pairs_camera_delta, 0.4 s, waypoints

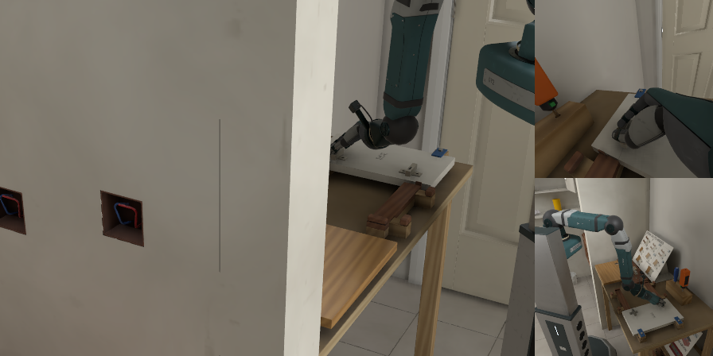R 152 -71 2034, -75 43 49, 36 -36 86, 0, tips 15 35 124, 16 58 126, 6 44 71. Base. Camera 825, 2 -91 -41

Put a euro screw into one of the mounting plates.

position x=-1 y=-4 z=-2 rotation rx=+0.0 ry=-0.1 rz=+0.0 grip=-1 thumb thumb_x=+0 thumb_y=+1 thumb_z=+0 index index_x=+0 index_y=-3 index_z=-1 middle middle_x=+0 middle_y=+0 middle_z=+0
